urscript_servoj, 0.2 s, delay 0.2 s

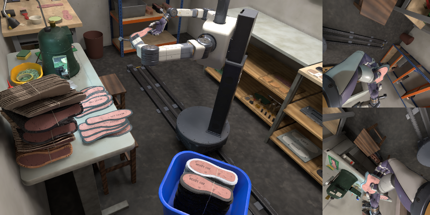R joints 72 57 -71 107 -83 44 -24, 594 -105 910, 43 90 1, 7 -2 -100, 29, tips 15 25 125, 21 69 125, 4 68 125, -12 69 122, -28 72 109. L joints 97 56 -108 106 -60 21 -38, 605 99 912, 44 -89 13, -12 8 99, 0, tips 15 -37 124, 21 -52 125, 4 -52 124, -13 -49 121, -28 -50 109. Torso joints 535. Base. Camera -268 1544 1706, 30 -70 -65, -89 -44 6
servoj([1.2530, 0.9880, -1.2380, 1.8713, -1.4481, 0.7741, -0.4199]) # right
rq_move(179) # right
set_thumb([0.015, 0.025, 0.125]) # right
set_index([0.021, 0.069, 0.125]) # right
set_middle([0.004, 0.068, 0.125]) # right
set_ring([-0.012, 0.069, 0.122]) # right
set_little([-0.028, 0.072, 0.109]) # right
servoj([1.7015, 0.9841, -1.8763, 1.8557, -1.0389, 0.3600, -0.6709]) # left
rq_move(255) # left
set_thumb([0.015, -0.037, 0.124]) # left
set_index([0.021, -0.052, 0.125]) # left
set_middle([0.004, -0.052, 0.124]) # left
set_ring([-0.013, -0.049, 0.121]) # left
set_little([-0.028, -0.050, 0.109]) # left
set_torso([0.535])
set_base([0.000, 0.000, 0.0000])

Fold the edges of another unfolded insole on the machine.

servoj([1.2581, 0.9660, -1.2439, 1.8617, -1.4683, 0.7722, -0.3991]) # right
rq_move(219) # right
set_thumb([0.015, 0.033, 0.125]) # right
set_index([0.021, 0.060, 0.125]) # right
set_middle([0.004, 0.060, 0.125]) # right
set_ring([-0.012, 0.060, 0.122]) # right
set_little([-0.028, 0.064, 0.109]) # right
servoj([1.6996, 0.9847, -1.8744, 1.8555, -1.0370, 0.3603, -0.6733]) # left
set_thumb([0.015, -0.051, 0.119]) # left
set_index([0.020, -0.044, 0.122]) # left
set_middle([0.004, -0.050, 0.124]) # left
set_ring([-0.013, -0.047, 0.120]) # left
set_little([-0.028, -0.051, 0.109]) # left
set_base([0.000, 0.000, 0.0002])
